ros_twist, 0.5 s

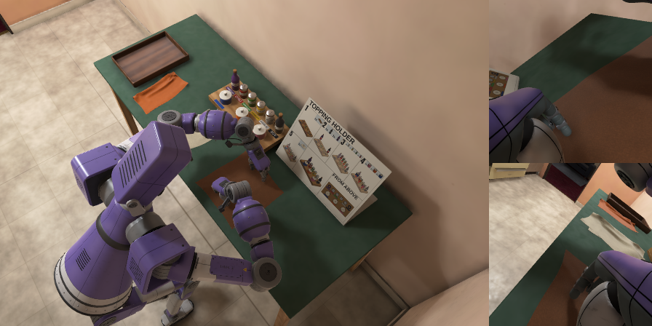R 406 -28 19, 0 1 -100, 0 100 1, 38, tips 15 10 124, 15 83 125, 6 43 74, -10 40 66. L 589 -34 19, 0 -1 -100, 1 100 -1, 37, tips 15 -11 125, 15 -83 125, 6 -44 74, -10 -40 66. Base. Camera 80 -618 1367, 31 42 -85, 79 -62 -1

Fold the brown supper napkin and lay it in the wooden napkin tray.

right_twist: {linear: {x: 0.000, y: 0.000, z: -0.010}, angular: {x: 0.00, y: 0.00, z: 0.00}}
right_gripper: {position: 0.038}
right_thumb: {thumb_x: 0.000, thumb_y: 0.000, thumb_z: 0.000}
right_index: {index_x: 0.000, index_y: 0.000, index_z: 0.000}
right_middle: {middle_x: 0.000, middle_y: 0.000, middle_z: 0.000}
right_ring: {ring_x: 0.000, ring_y: 0.000, ring_z: 0.000}
left_twist: {linear: {x: 0.000, y: 0.000, z: -0.009}, angular: {x: 0.00, y: 0.00, z: 0.00}}
left_gripper: {position: 0.038}
left_thumb: {thumb_x: 0.000, thumb_y: 0.000, thumb_z: 0.000}
left_index: {index_x: 0.000, index_y: 0.000, index_z: 0.000}
left_middle: {middle_x: 0.000, middle_y: 0.000, middle_z: 0.000}
left_ring: {ring_x: 0.000, ring_y: 0.000, ring_z: 0.000}
cmd_vel: {linear: {x: 0.000, y: 0.000}, angular: {z: 0.000}}
